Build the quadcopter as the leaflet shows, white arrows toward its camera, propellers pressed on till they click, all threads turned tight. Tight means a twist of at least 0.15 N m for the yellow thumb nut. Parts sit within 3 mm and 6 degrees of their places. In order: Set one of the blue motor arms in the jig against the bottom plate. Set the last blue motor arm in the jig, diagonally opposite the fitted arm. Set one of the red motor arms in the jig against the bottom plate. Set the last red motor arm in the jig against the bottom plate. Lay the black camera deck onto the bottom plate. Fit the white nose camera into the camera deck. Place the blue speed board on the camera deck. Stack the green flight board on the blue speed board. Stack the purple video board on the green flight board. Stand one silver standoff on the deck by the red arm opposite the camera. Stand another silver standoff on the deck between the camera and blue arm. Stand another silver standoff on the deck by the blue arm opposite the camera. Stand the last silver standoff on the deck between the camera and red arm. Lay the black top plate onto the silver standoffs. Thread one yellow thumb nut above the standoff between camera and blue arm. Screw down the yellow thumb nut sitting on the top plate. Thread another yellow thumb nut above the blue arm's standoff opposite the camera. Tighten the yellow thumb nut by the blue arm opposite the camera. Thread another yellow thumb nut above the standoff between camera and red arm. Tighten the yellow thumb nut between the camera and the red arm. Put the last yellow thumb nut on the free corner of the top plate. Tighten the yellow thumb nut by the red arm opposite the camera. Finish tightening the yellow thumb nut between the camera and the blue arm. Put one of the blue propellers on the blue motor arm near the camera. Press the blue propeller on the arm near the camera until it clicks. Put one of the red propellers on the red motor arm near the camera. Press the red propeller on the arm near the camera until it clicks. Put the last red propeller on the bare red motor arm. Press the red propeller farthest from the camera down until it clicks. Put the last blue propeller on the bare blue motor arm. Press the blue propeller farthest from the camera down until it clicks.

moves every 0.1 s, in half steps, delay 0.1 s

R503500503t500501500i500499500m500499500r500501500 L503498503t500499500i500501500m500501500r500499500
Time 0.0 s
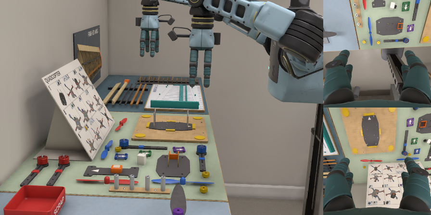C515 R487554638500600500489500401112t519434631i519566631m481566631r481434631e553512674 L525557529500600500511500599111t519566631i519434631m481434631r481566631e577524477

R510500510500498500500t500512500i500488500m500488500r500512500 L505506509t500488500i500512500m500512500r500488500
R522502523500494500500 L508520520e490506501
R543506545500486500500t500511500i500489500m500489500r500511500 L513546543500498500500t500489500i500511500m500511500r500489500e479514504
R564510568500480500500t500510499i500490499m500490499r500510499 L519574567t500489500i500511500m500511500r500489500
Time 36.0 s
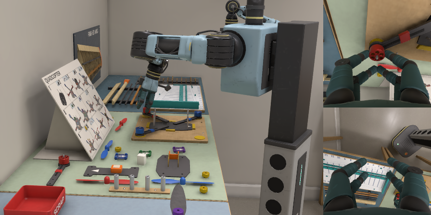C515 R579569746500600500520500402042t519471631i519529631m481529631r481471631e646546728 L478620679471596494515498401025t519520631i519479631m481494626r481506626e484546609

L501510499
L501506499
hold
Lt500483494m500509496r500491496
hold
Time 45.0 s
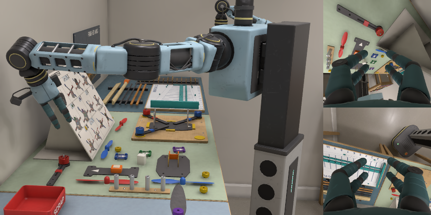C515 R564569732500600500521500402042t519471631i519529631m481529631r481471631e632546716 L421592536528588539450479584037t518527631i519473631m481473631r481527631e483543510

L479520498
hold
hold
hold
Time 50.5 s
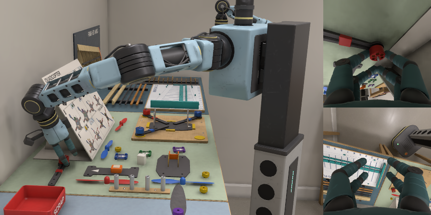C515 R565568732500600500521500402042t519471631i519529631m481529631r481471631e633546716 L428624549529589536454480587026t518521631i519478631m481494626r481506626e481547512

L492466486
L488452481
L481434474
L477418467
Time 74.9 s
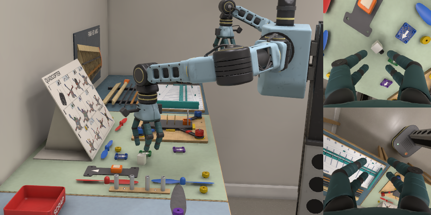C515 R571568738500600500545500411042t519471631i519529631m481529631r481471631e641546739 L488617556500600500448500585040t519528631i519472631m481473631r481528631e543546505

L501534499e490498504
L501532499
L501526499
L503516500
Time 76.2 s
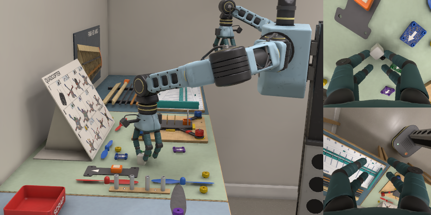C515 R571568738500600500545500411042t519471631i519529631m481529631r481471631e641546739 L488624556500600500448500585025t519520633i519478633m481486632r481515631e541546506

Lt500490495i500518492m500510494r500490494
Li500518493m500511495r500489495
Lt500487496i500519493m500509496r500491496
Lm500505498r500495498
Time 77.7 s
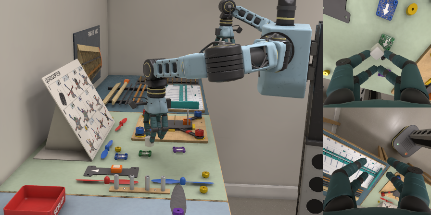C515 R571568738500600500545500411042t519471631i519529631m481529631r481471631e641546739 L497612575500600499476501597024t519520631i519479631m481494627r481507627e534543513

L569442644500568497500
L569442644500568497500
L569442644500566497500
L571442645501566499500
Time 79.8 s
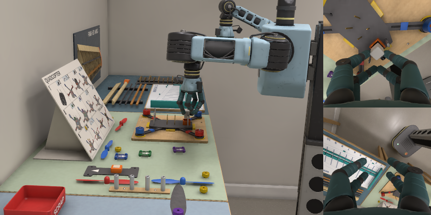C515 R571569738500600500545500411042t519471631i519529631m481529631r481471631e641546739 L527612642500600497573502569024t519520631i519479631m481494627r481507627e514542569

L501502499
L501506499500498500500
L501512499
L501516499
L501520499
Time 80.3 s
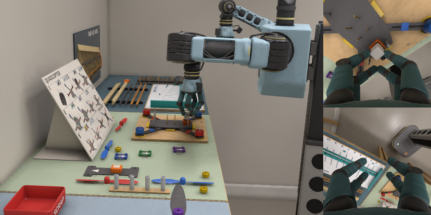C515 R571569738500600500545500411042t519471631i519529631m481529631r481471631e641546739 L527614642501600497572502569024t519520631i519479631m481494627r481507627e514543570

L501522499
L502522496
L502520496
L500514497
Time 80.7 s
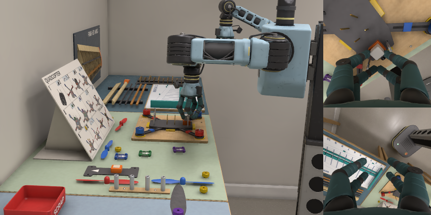C515 R571569738500600500545500411042t519471631i519529631m481529631r481471631e641546739 L527618642501600497572502569024t519520631i519479631m481494627r481507627e514545570

hold
L501502499
hold
hold
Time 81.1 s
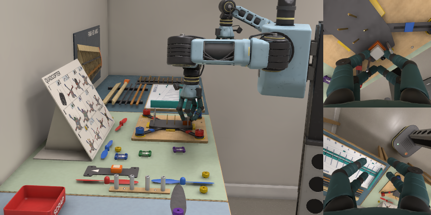C515 R571569738500600500545500411042t519471631i519529631m481529631r481471631e641546739 L527618642501600497572502569024t519520631i519479631m481494627r481507627e514545570

Lt500494498i500510497m500502499r500498499
L501498499t500500501i500501500m500501500r500501500
L501496499t500502500i500498500m500498500r500502500
L501492499t500504500i500496500m500496500r500504500
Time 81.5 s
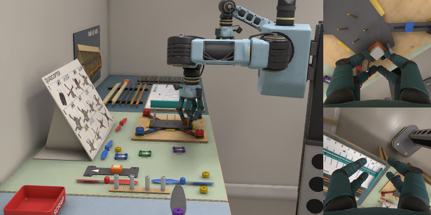C515 R571569738500600500545500411042t519471631i519529631m481529631r481471631e641546739 L527618642501600497572502569027t518521632i519478632m481494627r481508627e514545570

L503482497t500509499i500492499m500485502r500513502
L502472496i500492499m500483503r500515503
L502474496t500504500i500496500m500484504r500515504
Lm500489502
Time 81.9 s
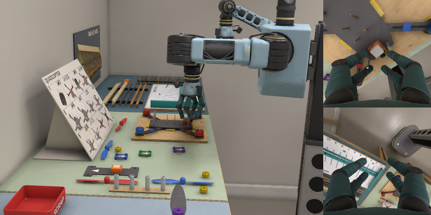C515 R571569738500600500545500411042t519471631i519529631m481529631r481471631e641546739 L527615642500600497572502569042t519529631i519471631m481479630r481521629e514543570

Lt500499500i500501500r500506501
Lt500499500
Lr500502500
L501500499
L500492497t500504500i500497500m500495500r500505500
L499476496
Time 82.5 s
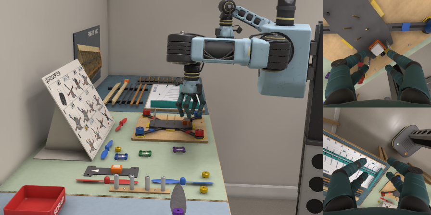C515 R571569738500600500545500411042t519471631i519529631m481529631r481471631e641546739 L527614642501600497572502569040t519528631i519471631m481473631r481527631e514543570

L488456478499494499500i500497500
L468440451497486497500i500498500
L442446418496476496500
L421472390496466493500e505484394
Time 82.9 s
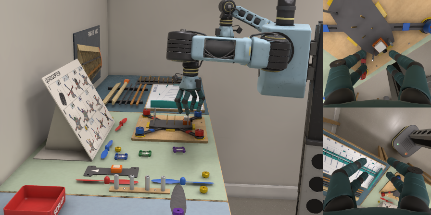C515 R571569738500600500545500411042t519471631i519529631m481529631r481471631e641546739 L524607638502600496569502573047t519532631i519469631m481468630r481531631e513540562

L408498373496460493500
L402514364495458491500
L401522360495458491500
L402524358495456491500
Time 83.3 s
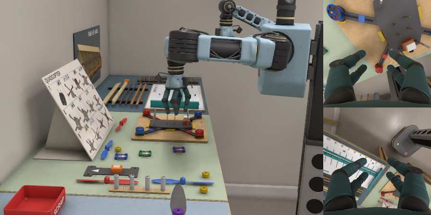C515 R571568738500600500545500411042t519471631i519529631m481529631r481471631e641545739 L509606617507600495551500586047t519532631i519468631m481468630r481531631e516540543

L401526357496456493500
L400526358496456493500
L400526358497458491500
L400528358497458491500
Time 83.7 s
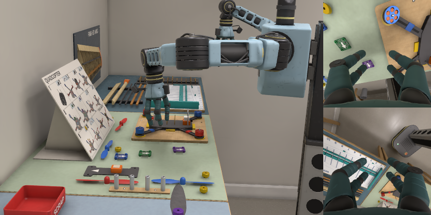C515 R571568738500600500545500411042t519471631i519529631m481529631r481471631e641545739 L490611592514599497525500597047t519532631i519468631m481468630r481531631e521543529

L404528363497458491500e515510472
L410528370497460491500e507508487
L427528393497468494500
L448530425499478499500
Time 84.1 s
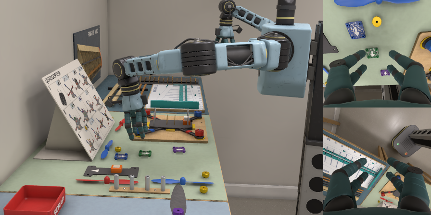C515 R571568738500600500545500411042t519471631i519529631m481529631r481471631e641546739 L476615573520598500505499600047t519532631i519468631m481468630r481531631e523545526

L470526457499488499500
L486516480499494501500
hold
hold
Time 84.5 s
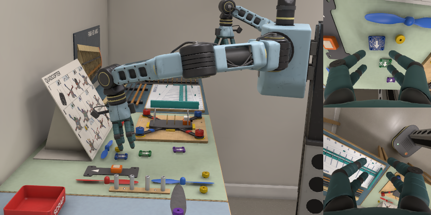C515 R571568738500600500545500411042t519471631i519529631m481529631r481471631e641546739 L471619566521598501498500600047t519532631i519468631m481468630r481531631e523546527

hold
L501512499
L501524499
L503536500
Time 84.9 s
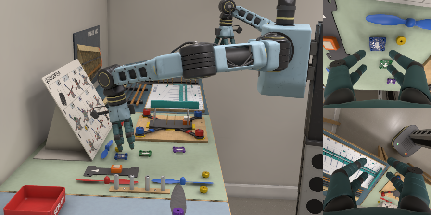C515 R571568738500600500545500411042t519471631i519529631m481529631r481471631e641546739 L471620566521598501497500600047t519532631i519468631m481468630r481531631e523547527

L503540500
L501536499
L501528499
hold
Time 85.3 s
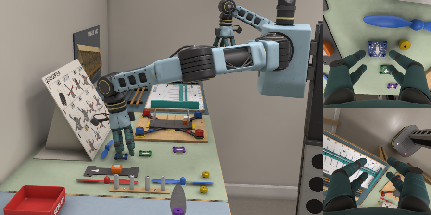C515 R571568738500600500545500411042t519471631i519529631m481529631r481471631e641546739 L471627566521598501497500600047t519532631i519468631m481468630r481531631e522549528

hold
hold
hold
Lt500494500i500505500m500505500r500495500
Lt500490500i500510500m500510500r500491500
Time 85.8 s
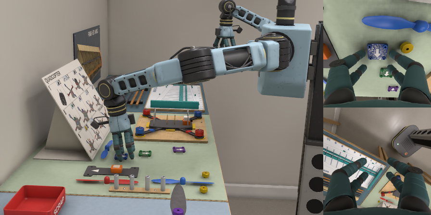C515 R571568738500600500545500411042t519471631i519529631m481529631r481471631e641546739 L471627566520598501497500600047t518532631i519468631m481468630r481531631e522549528

Lt500497500i500504500m500504500r500496500
L503502497t500496499i500508499m500507499r500493499
hold
Lt500495499i500509498m500506499r500494499
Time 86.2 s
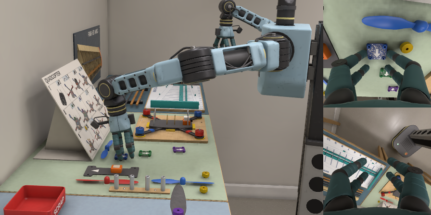C515 R571569738500600500545500411042t519471631i519529631m481529631r481471631e641546739 L471627566520598500497500600039t518527631i519472631m481475630r481525630e522549528

hold
hold
hold
L503486500
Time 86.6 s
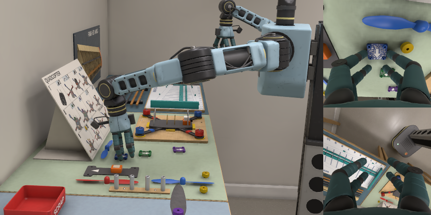C515 R571568738500600500545500411042t519471631i519529631m481529631r481471631e641546739 L471627566520598500497500600038t518527631i519473631m481480630r481520630e522549528

L504468504
L513438523i500506499m500499500r500501500
L528420550500502500500
L547424585
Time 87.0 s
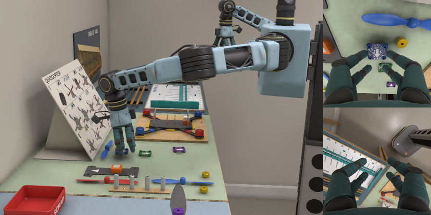C515 R571568738500600500545500411042t519471631i519529631m481529631r481471631e641546739 L472620569520598501498500600038t518527631i519473631m481480630r481520630e523546527

L563444616500504500500
Re500498503 L574466637e477484543
L576480645499504499500e473486556
L579488648i500507499e468490571
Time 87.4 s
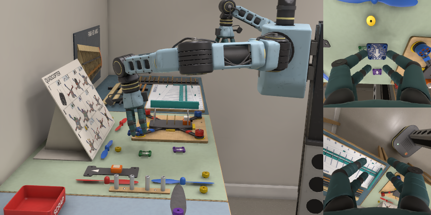C515 R571568738500600500545500411042t519471631i519529631m481529631r481471631e641545739 L483612590520598499500501600038t518527631i519473631m481479630r481521630e520543532

L579490648501504499500i500508499m500501500r500499500e469494578
L579490648
L581490647501504499500
L579492648t500495499
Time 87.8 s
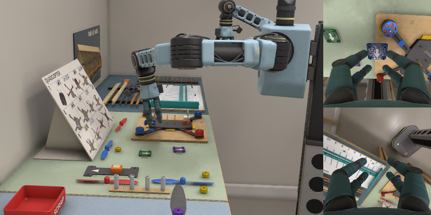C515 R571569738500600500545500411042t519471631i519529631m481529631r481471631e641546739 L496610614520598499502501600037t518527631i519473631m481480630r481520630e515542546

L578492647503504500500
L574494639503504500500
L568498625
L552508594
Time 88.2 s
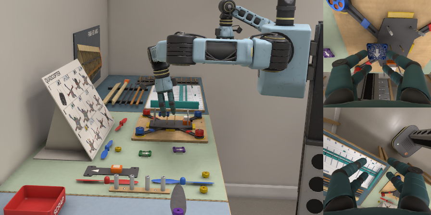C515 R571569738500600500545500411042t519471631i519529631m481529631r481471631e641546739 L508610638520598498504501600037t518527631i519473631m481480630r481520630e513543565

L534516559
L518514527
Lt500496499i500507498m500499500r500501500
Lt500496500i500506499
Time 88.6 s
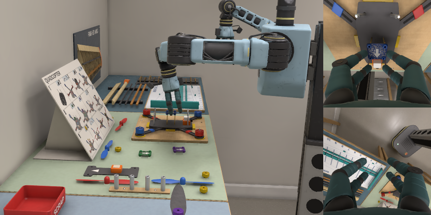C515 R571569738500600500545500411042t519471631i519529631m481529631r481471631e641545739 L513612646521598499504501600037t518527631i519473631m481480630r481520630e514545572

hold
hold
hold
L500500497
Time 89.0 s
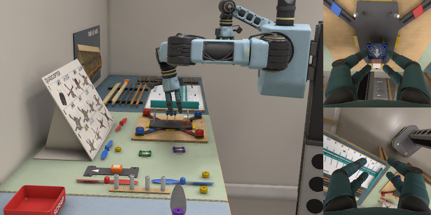C515 R571569738500600500545500411042t519471631i519529631m481529631r481471631e641546739 L513612646520598499504500600038t518527631i519472631m481479630r481521630e514545572

L500502497
L500508497
L500514497
L500520497499502501500
L502524496
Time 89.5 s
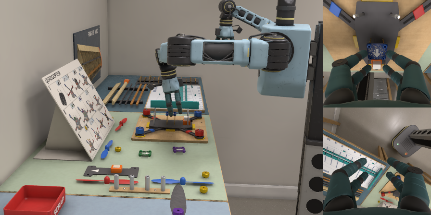C515 R571569738500600500545500411042t519471631i519529631m481529631r481471631e641546739 L512613646520598499504500600038t518527631i519472631m481479630r481521630e514546572

L503530497
L501534499500500500500
L501530499
L500524497
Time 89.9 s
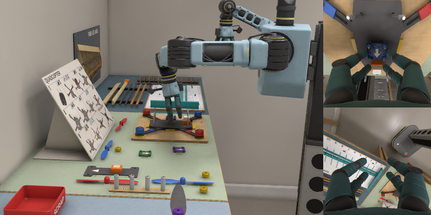C515 R571569738500600500545500411042t519471631i519529631m481529631r481471631e641546739 L512619646520598498505501600038t518527631i519472631m481479630r481521630e514548573

L502516496
L502510496
hold
L501502499
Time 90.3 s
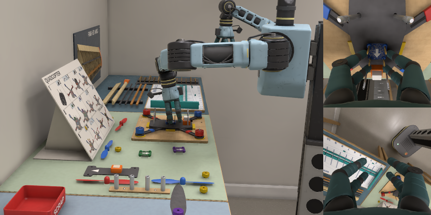C515 R571569738500600500545500411042t519471631i519529631m481529631r481471631e641546739 L512621646520598498505501600038t518527631i519472631m481479630r481521630e514549573

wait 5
L502500496
hold
hold
hold
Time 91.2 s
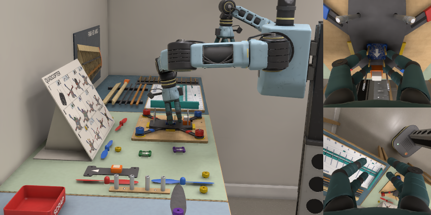C515 R571569738500600500545500411042t519471631i519529631m481529631r481471631e641546739 L512622646520598498505501600038t518527631i519472631m481479630r481521630e514550573

Lt500498499i500505499
Lt500499500i500502500
L500496497t500501500i500499500m500499500r500501500
L501492499t500503500i500496500m500496500r500504500
L501482499t500505500i500495500m500494500r500506500
L503472497t500505500i500495500m500491501r500509501
L502474496t500503500i500498500
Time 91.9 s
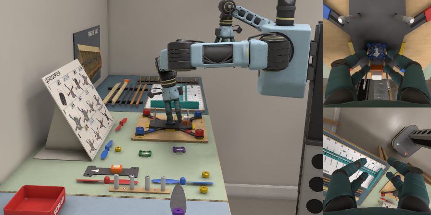C515 R571569738500600500545500411042t519471631i519529631m481529631r481471631e641546739 L512620646520598498505501600045t518530631i519469632m481475630r481525630e514548573

Lm500494501r500506501
hold
hold
hold
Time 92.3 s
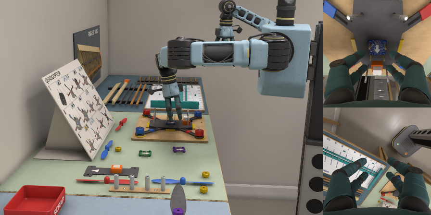C515 R571569738500600500545500411042t519471631i519529631m481529631r481471631e641546739 L512618646520598498505501600049t518532631i519467632m481469631r481531631e514548572

L501482499t500501500m500498500r500502500
L500462494e497474497
L495428480
L486408456500500503500
